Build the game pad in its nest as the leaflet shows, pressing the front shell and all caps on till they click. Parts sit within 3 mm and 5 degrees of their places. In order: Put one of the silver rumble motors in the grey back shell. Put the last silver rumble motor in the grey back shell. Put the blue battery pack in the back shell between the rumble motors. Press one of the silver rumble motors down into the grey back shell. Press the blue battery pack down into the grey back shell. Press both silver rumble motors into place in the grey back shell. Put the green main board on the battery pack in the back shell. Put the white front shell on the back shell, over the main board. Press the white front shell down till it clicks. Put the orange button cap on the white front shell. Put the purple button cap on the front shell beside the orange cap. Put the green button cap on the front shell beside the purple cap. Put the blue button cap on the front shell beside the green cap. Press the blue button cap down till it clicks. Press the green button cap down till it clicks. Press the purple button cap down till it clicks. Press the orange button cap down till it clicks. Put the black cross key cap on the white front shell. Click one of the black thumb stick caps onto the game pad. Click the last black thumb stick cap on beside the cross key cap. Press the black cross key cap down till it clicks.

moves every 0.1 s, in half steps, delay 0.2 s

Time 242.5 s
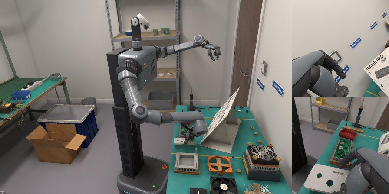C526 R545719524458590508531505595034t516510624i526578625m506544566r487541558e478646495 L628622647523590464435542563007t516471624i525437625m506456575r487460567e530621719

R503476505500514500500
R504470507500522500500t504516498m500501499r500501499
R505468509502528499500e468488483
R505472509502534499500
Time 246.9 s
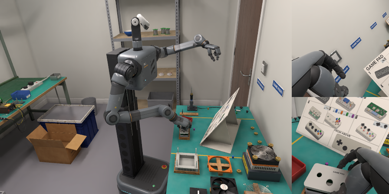C526 R550718557515592536593500462035t517510624i526578625m506545563r486543556e433668531 L627622647523590464435542563007t516471624i525437625m506456575r487460567e530621719

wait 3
R499500498
hold
hold
Rt501517498
hold
R500502500
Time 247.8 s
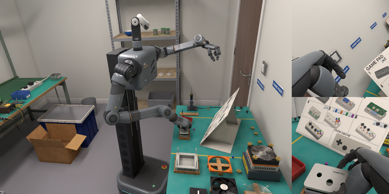C526 R550718557515592536593500462035t516510624i526578625m506545563r486543556e432668531 L627622647523590464435542563007t516471624i525437625m506456575r487460567e530621719

R500506500501498497500
R500510500501496497500
R500510500
R500508500
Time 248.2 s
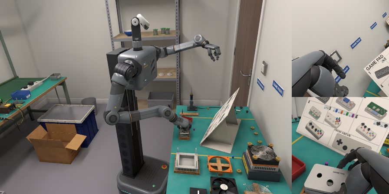C526 R550720557515592537593499464035t516510623i526578625m506545563r486543556e432668530 L627622648523590464435542563007t516471624i525437625m506456575r487460567e530621719

hold
hold
Rt503516499
R502502499
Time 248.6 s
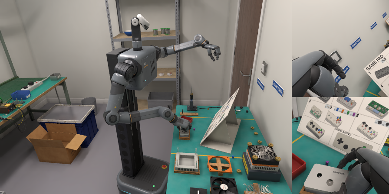C526 R550720557515592537593499464035t516510623i526578625m506545563r486543556e432668530 L627622648523590464435542563007t516471624i525437625m506456575r487460567e530621719

hold
hold
R500500500
R499500503
R498500505
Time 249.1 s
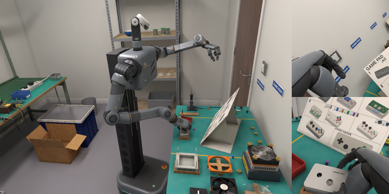C526 R550720557515592537593500464035t517510623i526578625m506545563r486543556e433668530 L627622648523590464435542563007t516471624i525437625m506456575r487460567e530621719

R497500506
R496502505501500502500
R497504504502500504500
R501506502505500504500
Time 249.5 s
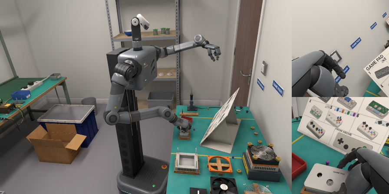C526 R549720557515592537593500464035t516510623i526579625m506545563r486543556e432668531 L627622647523590464435542563007t516471624i525437625m506456575r487460567e530621719

R501508502506500506500
R501508502504498507500
R503510501503498505500
R500510500502500504500
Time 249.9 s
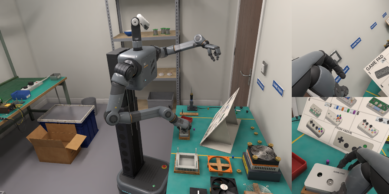C526 R549721557511591540593504464034t516511623i526579625m506545563r486543556e434668529 L627622647523590464435542563007t516471624i525437625m506456575r487460567e530621719

hold
hold
hold
hold
